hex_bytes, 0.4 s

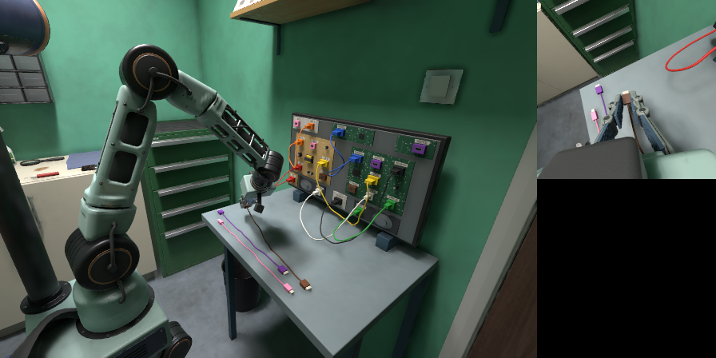R -72 420 812, -29 72 62, 91 2 40, 17. Base. Camera 488, 1 37 93, 100 -2 0

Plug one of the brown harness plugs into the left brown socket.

8569226A16076E8AAFFFF800800800
